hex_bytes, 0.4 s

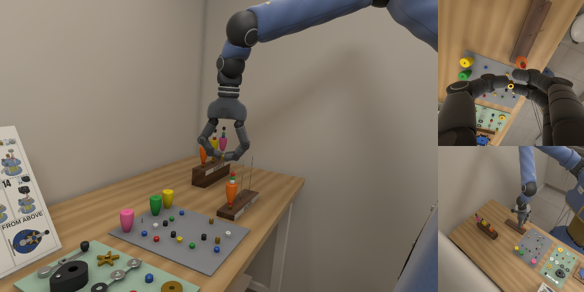R 28 217 791, 0 100 -1, 99 0 -17, 5, tips 0 -15 159, 15 11 160, -15 13 160. Base. Camera 393, 2 22 97, 100 -7 0

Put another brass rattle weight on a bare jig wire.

BFD9DD71E8048029A4FA6800800800800800800800800800800800800
